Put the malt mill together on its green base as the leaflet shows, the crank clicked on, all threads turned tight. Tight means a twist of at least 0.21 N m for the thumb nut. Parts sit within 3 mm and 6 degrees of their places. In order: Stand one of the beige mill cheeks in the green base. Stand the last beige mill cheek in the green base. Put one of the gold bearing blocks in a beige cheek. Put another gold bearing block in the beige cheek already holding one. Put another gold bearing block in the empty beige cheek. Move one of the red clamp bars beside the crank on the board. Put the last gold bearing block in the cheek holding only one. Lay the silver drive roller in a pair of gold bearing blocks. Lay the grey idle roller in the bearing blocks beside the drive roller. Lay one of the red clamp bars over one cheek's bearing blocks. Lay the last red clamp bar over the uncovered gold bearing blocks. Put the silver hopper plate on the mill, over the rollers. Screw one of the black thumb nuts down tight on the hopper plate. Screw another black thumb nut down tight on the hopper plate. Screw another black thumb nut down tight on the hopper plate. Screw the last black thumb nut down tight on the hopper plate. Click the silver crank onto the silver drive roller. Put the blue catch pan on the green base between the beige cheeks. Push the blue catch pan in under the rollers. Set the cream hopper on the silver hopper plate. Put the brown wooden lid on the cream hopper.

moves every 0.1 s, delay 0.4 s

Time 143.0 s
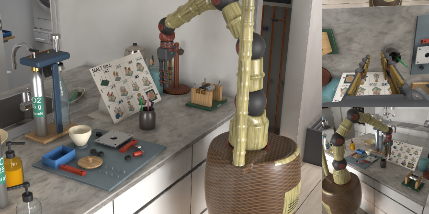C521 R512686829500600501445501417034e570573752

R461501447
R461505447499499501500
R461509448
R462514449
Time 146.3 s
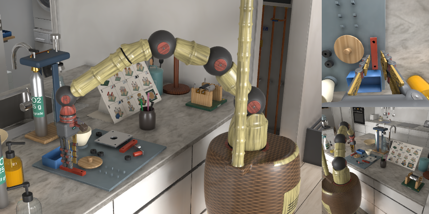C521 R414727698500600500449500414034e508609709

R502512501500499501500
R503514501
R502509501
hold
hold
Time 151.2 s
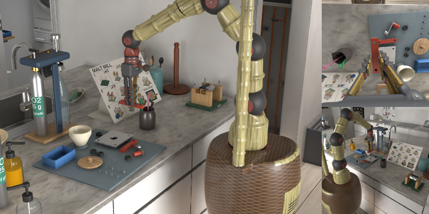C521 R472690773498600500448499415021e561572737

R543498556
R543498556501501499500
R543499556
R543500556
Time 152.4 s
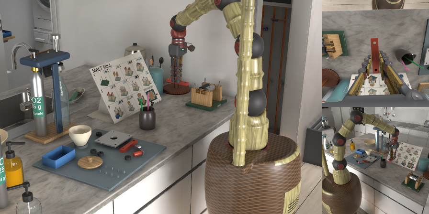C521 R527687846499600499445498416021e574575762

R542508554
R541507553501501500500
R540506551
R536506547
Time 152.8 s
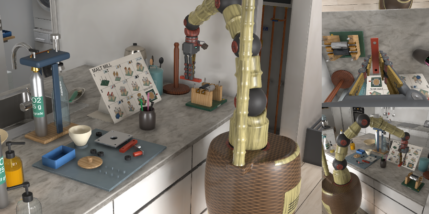C521 R545690870499600499444499417021e577582777

R532506540
R525506532
R520506525
R513508515
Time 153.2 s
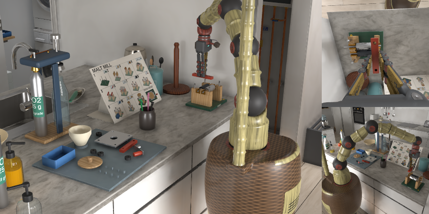C521 R562694892499600499444498418021e582593794

R507507508
R503504502
hold
hold
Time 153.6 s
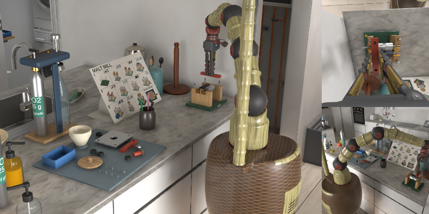C521 R574697907499600499444499417021e586603806

hold
R500498499
hold
R499498497
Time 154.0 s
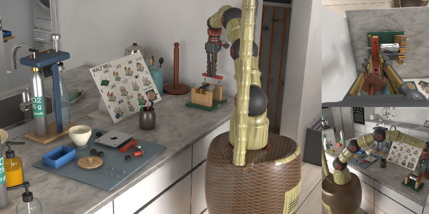C521 R576700910500600500443500417021e587606808

hold
hold
R500497498
hold
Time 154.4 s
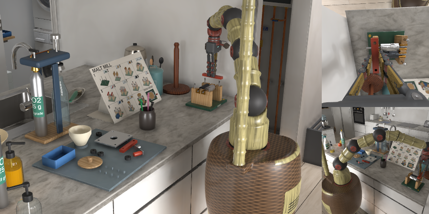C521 R576700910500600500443500418021e587606808

hold
R500500498
R500502498
R500503498
R501503498
R501503498
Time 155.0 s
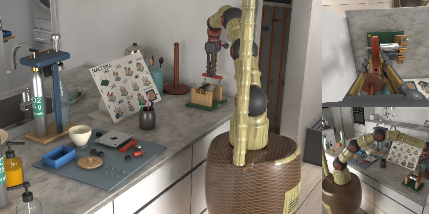C521 R575700910500600500444500417021e587606808

R500503498
R500503498
R500503498
R500503498
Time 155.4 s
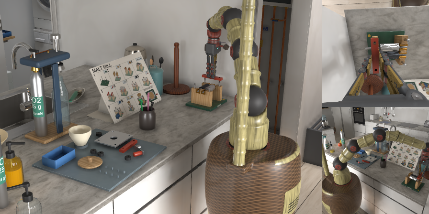C521 R575702910500600500444500417021e587606808

R500503498
R501503498
R501503498
R500503498
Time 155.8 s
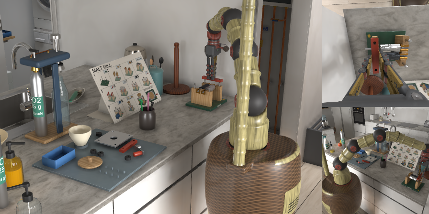C521 R575704910500600500444500417021e587607808

R500503498
R500503498
R500503498
R500503499
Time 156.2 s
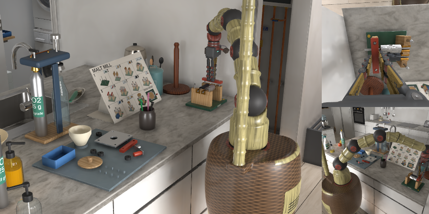C521 R575706910500600500444500417021e587608809

R501502499
R501500498
hold
R500498498
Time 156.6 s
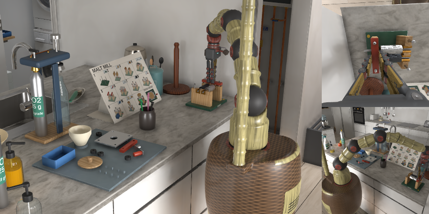C521 R575709910500600500444500417021e587608809

hold
R500498499500500500511
hold
hold
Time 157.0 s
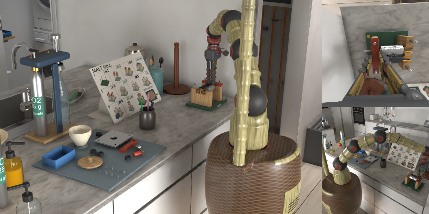C521 R575710910500600500444500417021e587609809

hold
hold
hold
R500497497
R500488498
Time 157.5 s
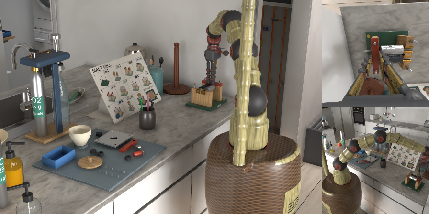C521 R575710910500600500444500417025e587609810

R499475498
R497460494
R492453485500498500495
R481459470500494500500
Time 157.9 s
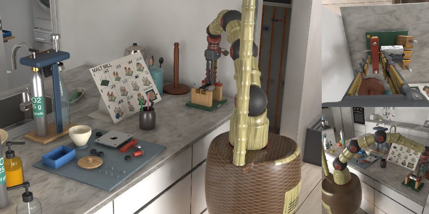C521 R575709909500600500444499417032e587609809

R469473456500491500500
R463487447500489500500
R462493445499487500500
R463496445499485500500
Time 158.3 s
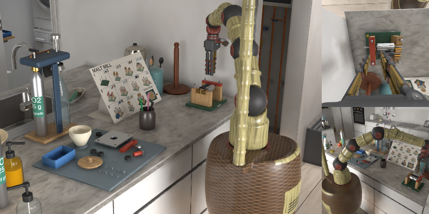C521 R573693906500600500445500416032e586602805

R463496446499483500500
R463496445499482500500
R462496445499482501500
R462496445499481501500
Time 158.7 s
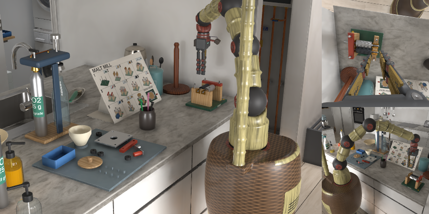C521 R557689884500600501461501408027e581588788

R462496445499480500500
R462496445499479500500
R462496445499479501500
R462496445499479501500
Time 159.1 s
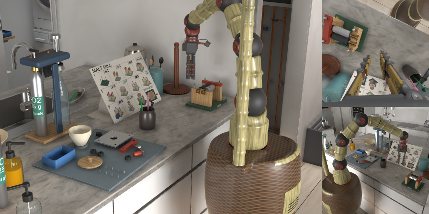C521 R541688861500600501486501401027e577579772

R462496445499479500500
R462496445499479500500
R462496445499479501500
R462496446499479501500
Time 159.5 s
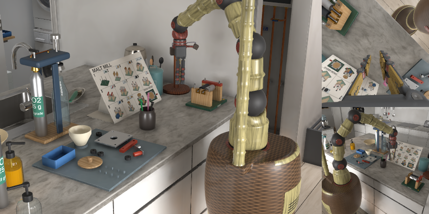C521 R525687838500600501517501401027e575573757

R463497446499479501500
R463502446498480501500
R463508448498481501500
R465519451499483500500
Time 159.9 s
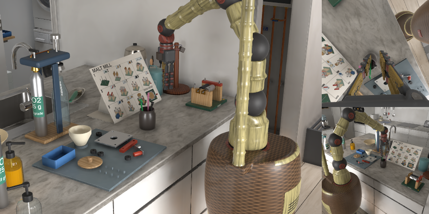C521 R511686817500600501543501410027e574570746

R468530454499485500500
R470538457499487501500
R472541459499488501500
R473541460499490501500
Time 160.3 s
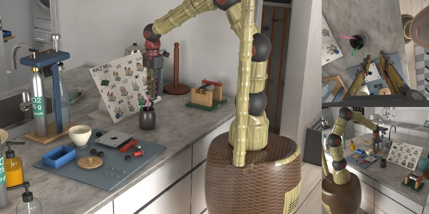C521 R493688791500600501569501428027e571570739

R474539462499491501500
R477535466499492501500
R480531471499494502500
R484526478499496502500
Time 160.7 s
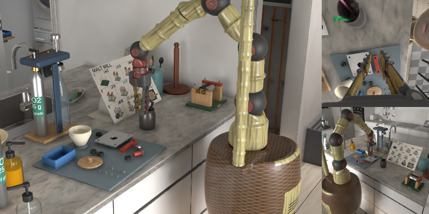C521 R482702775501600501581500441027e560574737

R488521484499497501500
R493516490
R497512494500499501500
R500506497
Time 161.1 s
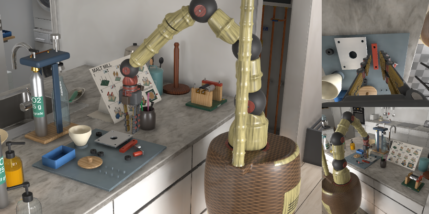C521 R470719759500600500587500451027e548580736

R501501499
hold
hold
hold
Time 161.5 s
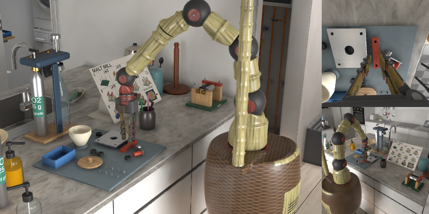C521 R467726755500600500589500454027e542584735

hold
R502498502
hold
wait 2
R502506499
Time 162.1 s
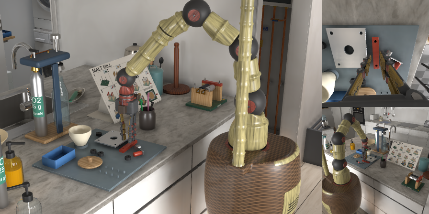C521 R467726755500600500589500454027e541585735

R503513499
R503514499
R502510500
hold
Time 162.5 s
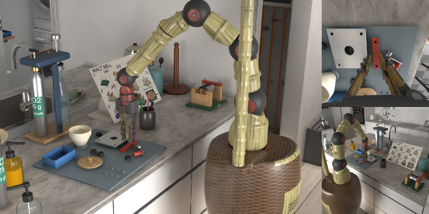C521 R467726755500600500589500454027e541585735

R502500500
hold
R502499500500500500486
hold
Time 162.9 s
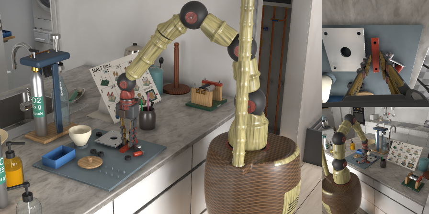C521 R468732755500600500589500454027e539587736

hold
R501498500
hold
hold
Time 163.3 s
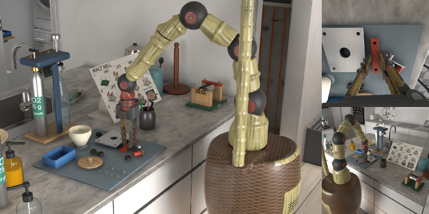C521 R468732755500600500589500454027e539587736

hold
hold
hold
hold
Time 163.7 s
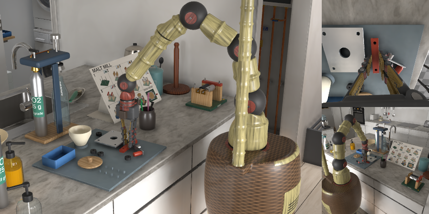C521 R468732755500600500589500454022e538587736

R501497500
R501491500
R501485500
R502481500
